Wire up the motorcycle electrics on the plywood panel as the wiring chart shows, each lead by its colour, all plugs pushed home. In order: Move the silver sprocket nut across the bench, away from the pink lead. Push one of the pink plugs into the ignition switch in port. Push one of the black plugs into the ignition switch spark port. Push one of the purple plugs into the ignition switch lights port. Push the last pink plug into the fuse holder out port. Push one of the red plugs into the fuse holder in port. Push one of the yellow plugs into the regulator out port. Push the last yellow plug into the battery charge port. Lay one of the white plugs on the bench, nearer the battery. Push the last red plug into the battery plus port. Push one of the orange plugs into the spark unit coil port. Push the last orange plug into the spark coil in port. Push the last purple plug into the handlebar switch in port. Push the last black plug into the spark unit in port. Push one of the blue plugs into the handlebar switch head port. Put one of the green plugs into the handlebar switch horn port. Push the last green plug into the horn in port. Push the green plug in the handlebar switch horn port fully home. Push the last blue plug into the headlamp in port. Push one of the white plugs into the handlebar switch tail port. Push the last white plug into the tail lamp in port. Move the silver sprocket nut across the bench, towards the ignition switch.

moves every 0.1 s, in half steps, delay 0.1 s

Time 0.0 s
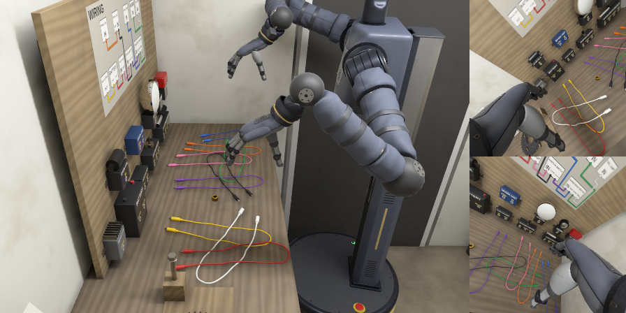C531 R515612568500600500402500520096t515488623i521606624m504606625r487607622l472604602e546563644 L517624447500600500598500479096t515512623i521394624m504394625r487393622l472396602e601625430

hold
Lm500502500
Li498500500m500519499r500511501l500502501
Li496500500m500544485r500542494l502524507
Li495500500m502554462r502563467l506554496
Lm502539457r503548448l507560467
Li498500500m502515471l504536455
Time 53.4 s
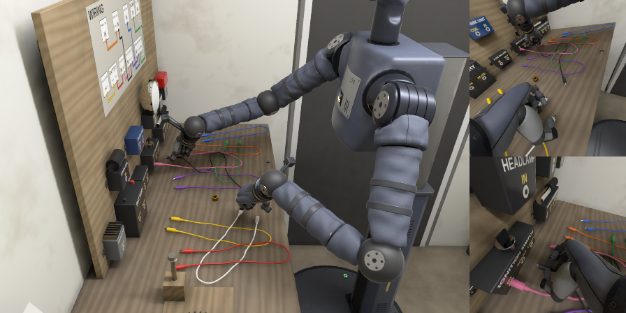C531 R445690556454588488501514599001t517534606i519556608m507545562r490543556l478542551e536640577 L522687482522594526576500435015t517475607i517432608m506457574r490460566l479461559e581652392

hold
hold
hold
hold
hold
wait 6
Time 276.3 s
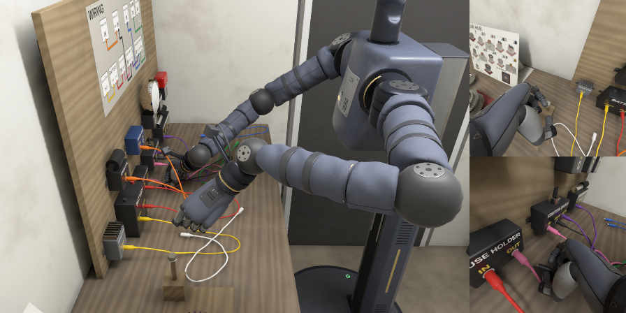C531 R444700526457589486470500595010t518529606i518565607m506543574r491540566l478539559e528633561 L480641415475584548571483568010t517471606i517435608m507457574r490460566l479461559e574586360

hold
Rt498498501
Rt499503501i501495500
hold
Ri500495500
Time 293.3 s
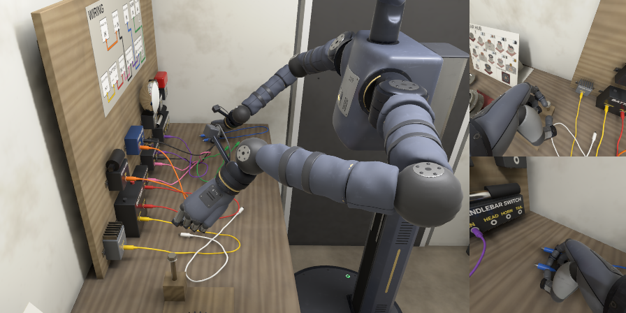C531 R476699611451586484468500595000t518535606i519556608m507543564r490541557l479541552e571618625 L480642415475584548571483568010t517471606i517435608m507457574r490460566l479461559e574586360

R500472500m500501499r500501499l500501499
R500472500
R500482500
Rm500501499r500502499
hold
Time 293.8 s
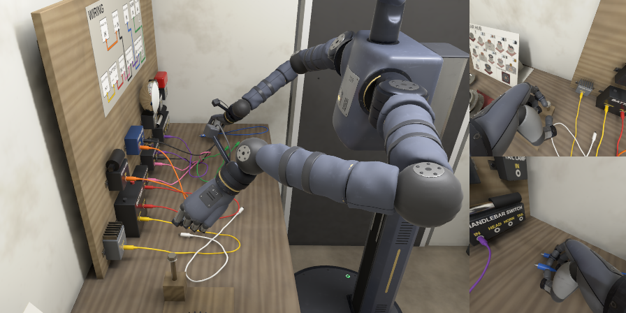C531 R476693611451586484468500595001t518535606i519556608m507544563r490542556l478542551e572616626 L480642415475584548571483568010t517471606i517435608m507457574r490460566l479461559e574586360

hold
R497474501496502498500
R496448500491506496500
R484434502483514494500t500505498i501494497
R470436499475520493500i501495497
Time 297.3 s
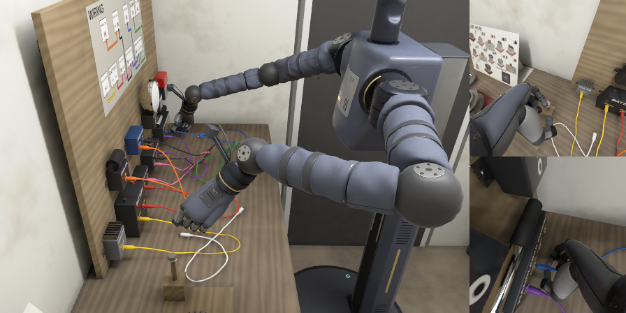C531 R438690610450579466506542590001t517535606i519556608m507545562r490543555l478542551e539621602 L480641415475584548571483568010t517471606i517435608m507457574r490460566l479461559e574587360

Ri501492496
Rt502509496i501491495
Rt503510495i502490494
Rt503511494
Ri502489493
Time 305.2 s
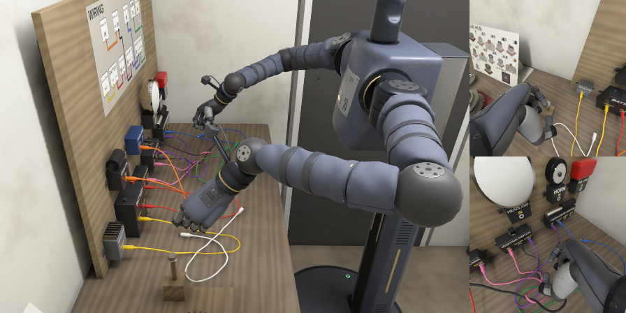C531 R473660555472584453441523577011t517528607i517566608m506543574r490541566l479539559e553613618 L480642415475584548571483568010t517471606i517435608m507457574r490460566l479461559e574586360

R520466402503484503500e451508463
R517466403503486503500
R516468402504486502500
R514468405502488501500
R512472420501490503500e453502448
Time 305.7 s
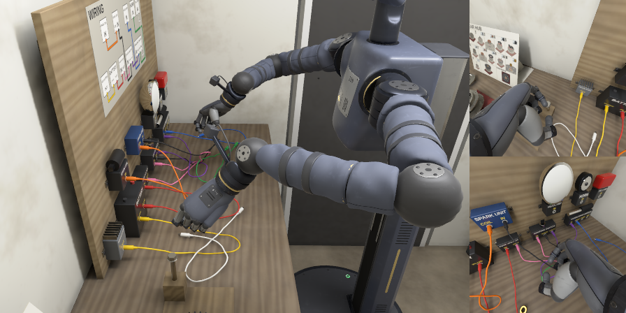C531 R479651528476585452430519569011t517528607i517566608m506543574r490541566l479539559e539616605 L480641415475584548571483568010t517471606i517435608m507457574r490460566l479461559e574587360

R509478436499492502500e462498457
R508486453e474500466
R507490470500498500500
R502494486
hold
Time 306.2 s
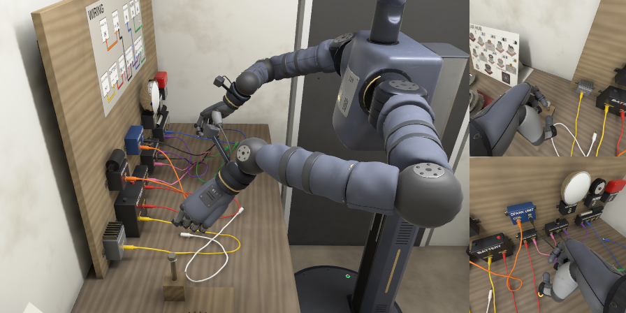C531 R481646514477584451427518565011t517528607i517566608m506543574r490541566l479539559e532616597 L480641415475584548571483568010t517471606i517435608m507457574r490460566l479461559e574586360

hold
hold
B500500497
B500500490
B500500480
R501502503 L498500504 B500500470
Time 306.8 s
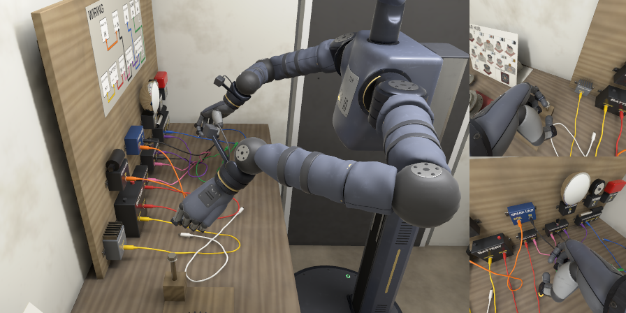C531 R482646516476584452428518567011t517528607i517566608m506543574r490541566l479539559e535616599 L478642417476584548573482567010t517471606i517435608m507457574r490460566l479461559e570586361

R500502504 B500500460
R500500504 B500500452
L501498503 B500500445
B500500439
B500500433
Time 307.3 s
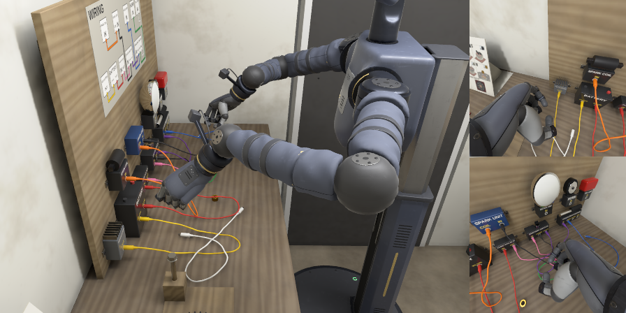C531 R487646539468584457441518578011t517528607i517566608m506543574r490541566l479539559e557616612 L466642442485584552583482553010t517471606i517435608m507457574r490460566l479461559e545586372

R501500503 L499500502 B500500429
B500500425
B500500422
B500500420
B500500420
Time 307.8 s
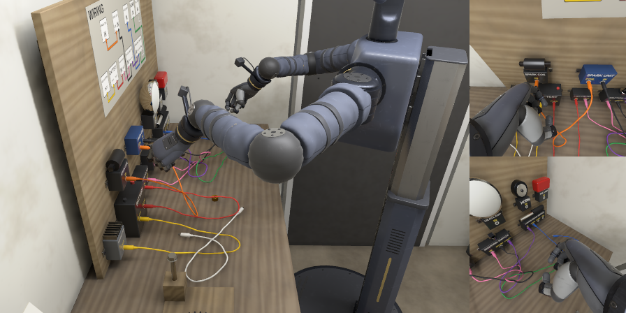C531 R504646573457584467465518592011t517528607i517566608m506543574r490541566l479539559e592616623 L457642486500584554595482527010t517471606i517435608m507457574r490460566l479461559e511586397

B500500421
B500500423
B500500426
B500500431
B500500436
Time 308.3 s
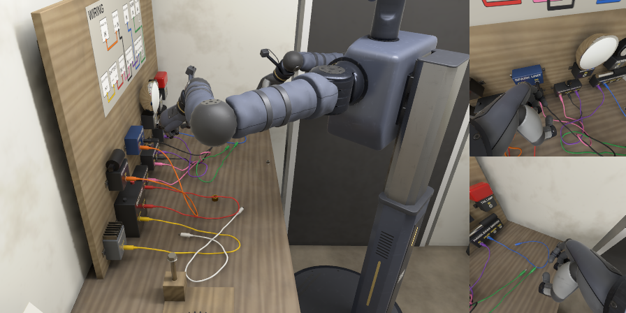C531 R531646601450584481493518598011t517528607i517566608m506543574r490541566l479539559e629616623 L460642532516584551598482499010t517471606i517435608m507457574r490460566l479461559e487586430

B500500442
B500500450
R499500497 B500500458
L499500497 B500500466
B500500475
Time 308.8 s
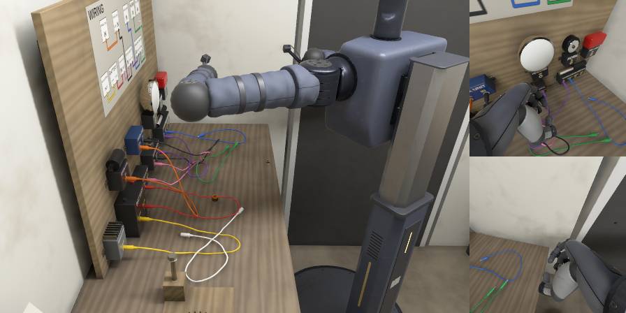C531 R553646615447584491513518598011t517528607i517566608m506543574r490541566l479539559e652616618 L470642561525584547596483479010t517471606i517435608m507457574r490460566l479461559e477586454

R498498499 L499500497 B500500485
R496498498 L500500496 B501500494
B509500499
L498500499 B525500501
R498504505 B539500501
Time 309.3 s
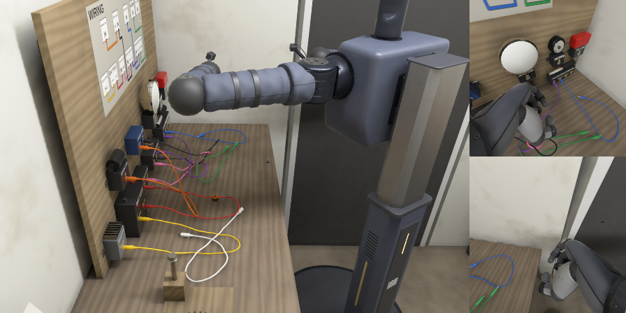C531 R557645618446584494517517597011t517528607i517566608m506543574r490541566l479539559e653616621 L472641567527584547595483476010t517471606i517435608m507457574r490460566l479461559e474587461

B547500501
B546500500
B538500500
B522500500
hold
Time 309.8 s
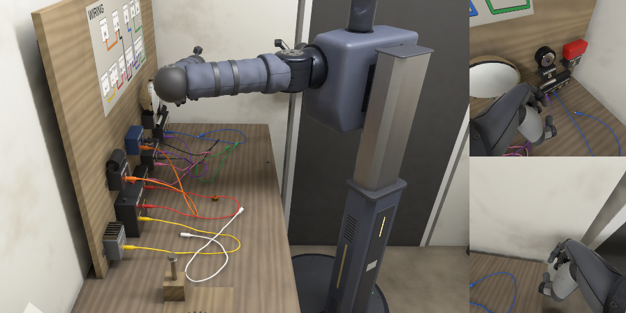C531 R544647640447585493517518597011t517528607i517566608m506543574r490541566l479539559e642616639 L459642588528585546595482476010t517471606i517435608m507457574r490460566l479461559e463586479

hold
hold
hold
hold
hold
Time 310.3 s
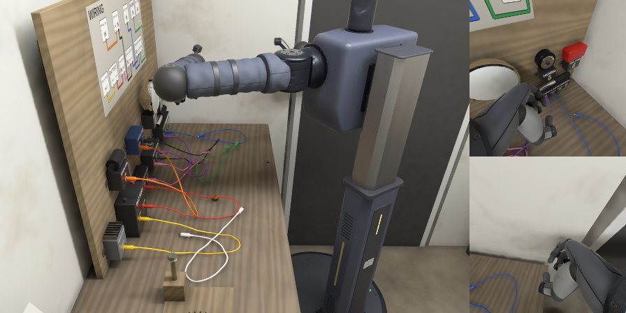C531 R545646638447584494517518597011t517528607i517566608m506543574r490541566l479539559e642616639 L460641587527584547595483476010t517471606i517435608m507457574r490460566l479461559e463586479

hold
hold
L527496499
L553496500
L577510499
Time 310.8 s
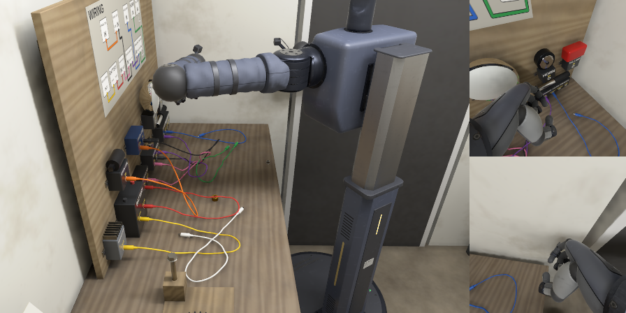C531 R544646639447584494517518597011t517528607i517566608m506543574r490541566l479539559e642616639 L463641587527584546595483476010t517471606i517435608m507457574r490460566l479461559e463587479

L592530495
L590554494501504503500
L577572495501508507500
L563586496502512510500
L553594495504514511500e496538542
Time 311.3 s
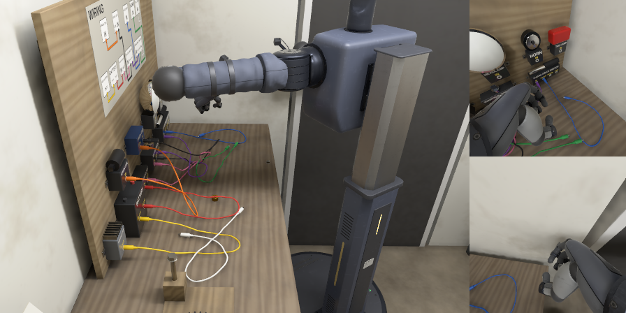C531 R545646639447584494517518597011t517528607i517566608m506543574r490541566l479539559e642616639 L486654587526585546595487472010t517471606i517435608m507457574r490460566l479461559e461593489

L544600495504514511500e498542543
L536600494506514511500e502546540
L526588496504514511500
L516572498505512509500
L508554497504508506500
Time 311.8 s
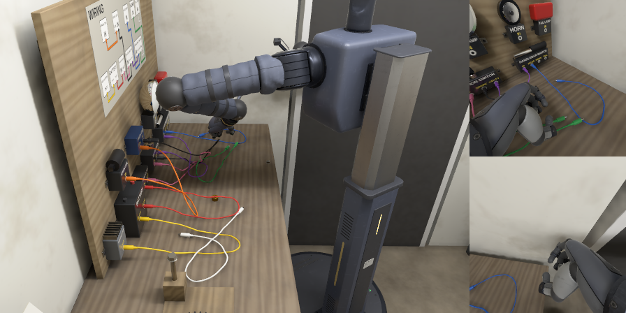C531 R544646639447584494517518597011t517528607i517566608m506543574r490541566l479539559e642616639 L495680586523586546591497459010t517471606i517435608m507457574r490460566l479461559e461604499

L503536497
L500516500501502503500
L500504500
L500500500
hold
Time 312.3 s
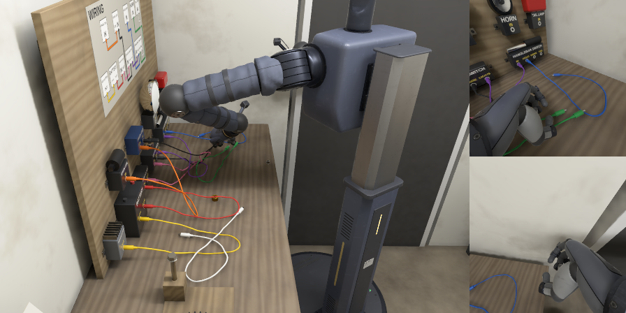C531 R544646639447584494517518597011t517528607i517566608m506543574r490541566l479539559e642616639 L496687585522586547590500456010t517471606i517435608m507457574r490460566l479461559e462607500

hold
L501504513500498500500
L503512528500496500500
L503532532500492500500
L502548529500490500500e511532549
L503544519
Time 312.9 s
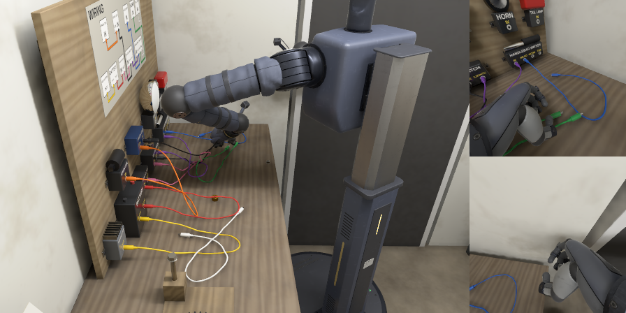C531 R545646639447584494517518597011t517528607i517566608m506543574r490541566l479539559e642616639 L496692591520586547592500460010t517471606i517435608m507457574r490460566l479461559e463613508

L499532506500498500500
L501524498
L501518498
L500514500
L500510500
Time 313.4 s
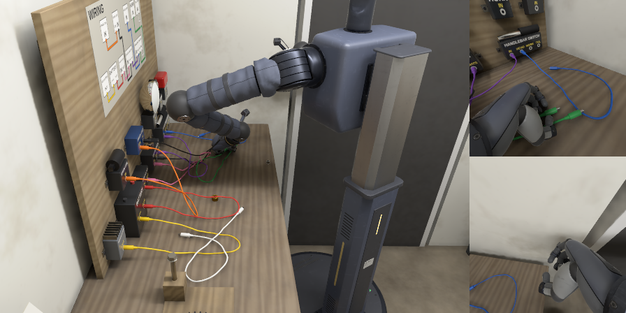C531 R544646639447584494517518597011t517528607i517566608m506543574r490541566l479539559e642616639 L497700593520586548592500462010t517471606i517435608m507457574r490460566l479461559e465616511

L500506500
hold
Lt500496500i500504500
Lt500495500i500505500
Li501505500
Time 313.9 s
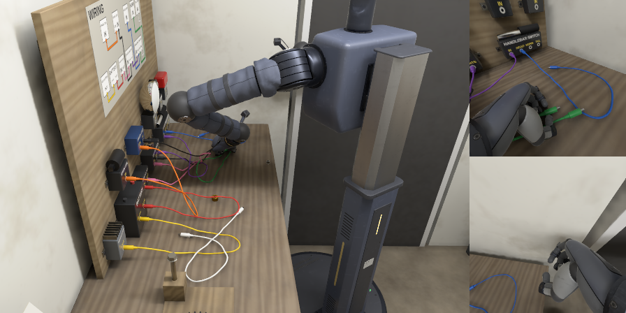C531 R545646639447584494517518597011t517528607i517566608m506543574r490541566l479539559e642616639 L497700593520586548592500462007t518469606i518438608m507457574r490460566l479461559e465617511

Li501505500
Li501505500
Lt499498500i500505500
Lt500501500i499500500
Lt500496499i501504498m500500499r500500499l500500499
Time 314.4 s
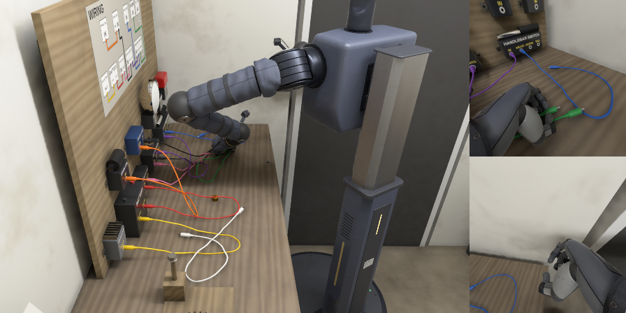C531 R545646639447584494517518597011t517528607i517566608m506543574r490541566l479539559e642616639 L497700593520586548592500462002t518467606i519443608m507457574r490460566l479461559e465617511

Lt501491496i502508495m500500497r500500497l500500498
Lt501488495i502511494l501500497
Lm500500497r500500497
Lm500500497r500500497l501499497
Lt500489495m500500497r500500497
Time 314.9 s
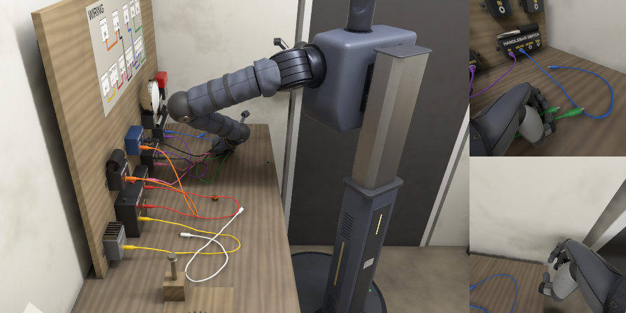C531 R545646639447584494517518597011t517528607i517566608m506543574r490541566l479539559e642616639 L497700593520586548592500462000t518466606i519444607m507456570r490460562l479461556e465617511

Li502511495m500500497r500500497l500500498
Lm500500497r500499497l500500498
L498498499
L498492499t501488494i502511493m500500497r500499498l500499498
L500486500
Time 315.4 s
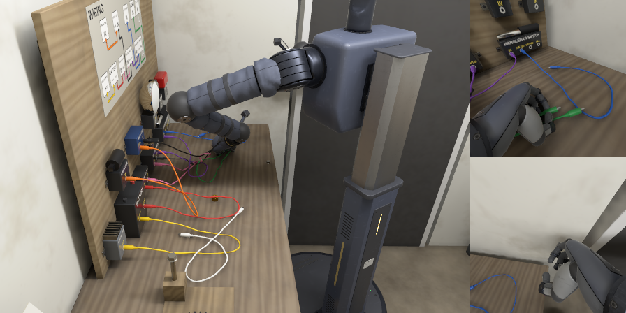C531 R544646639447584494517518597011t517528607i517566608m506543574r490541566l479539559e642616639 L497700593520586548592500462000t518465606i519445608m507456565r490459558l479460552e465616510

L500478500t501491496i502509495m500499498r500499498l500499499
L500472500t500494498i501506497m500499498l500499499e495484498
L500472500r499499499e494480499
L499482502m500499499r499499499l500499500
L500494500
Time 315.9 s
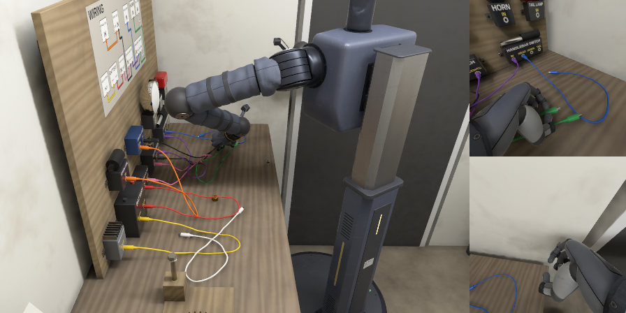C531 R544646639447584494517518597011t517528607i517566608m506543574r490541566l479539559e642616639 L497693593520586548592500462001t517466606i519445608m507455562r490458556l478459551e464613509

hold
hold
L500486500499492497500
L499472502497482492500
L498466505496474489500
L499466508497468488500
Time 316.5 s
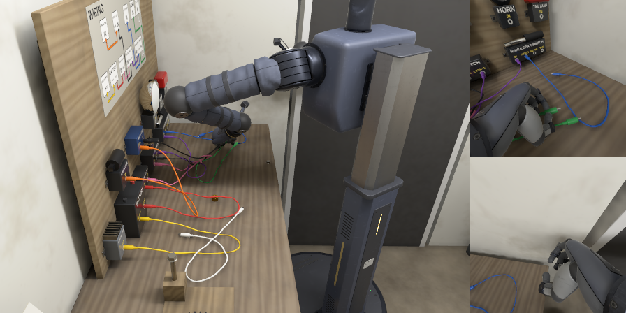C531 R544646639447584494517518597011t517528607i517566608m506543574r490541566l479539559e642616639 L496690593519585548595497468001t517466606i519445608m507455562r490457556l478458551e463612510

L498468510497466488500t501493497
L494472513497466488500t501494497
L493478515498466486500
L493482516499466487500e509526509
L490484517501466487500e514540502
